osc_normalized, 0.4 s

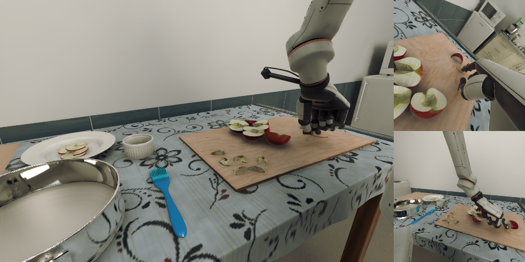R 182 -489 25, 0 2 -100, -57 -82 -1, 0, tips 28 99 148, 32 168 168, 9 63 104, -14 57 92, -30 55 83. Camera 338 154 273, 29 -89 -35, -95 -30 -2

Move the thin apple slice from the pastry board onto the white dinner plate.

[-0.049, 0.033, -0.073, -0.008, -0.004, 0.017, 0.99, 0.000, 0.000, 0.000, 0.007, 0.006, -0.004, 0.000, 0.000, 0.000, 0.000, 0.000, 0.000, 0.000, 0.000, 0.000]
